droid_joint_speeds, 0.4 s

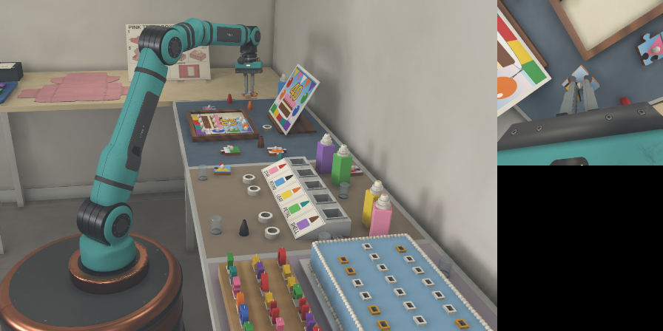R joints -38 26 73 -6 85 -23, 731 504 98, -1 -13 -99, -88 47 -6, 12. Base. Camera -8 -1494 710, 32 85 -41, 94 -34 2

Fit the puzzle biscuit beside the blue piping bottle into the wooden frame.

[0.02, -0.10, 0.16, 0.07, 0.00, 0.70, 0.91, 0.000, 0.000, 0.000]
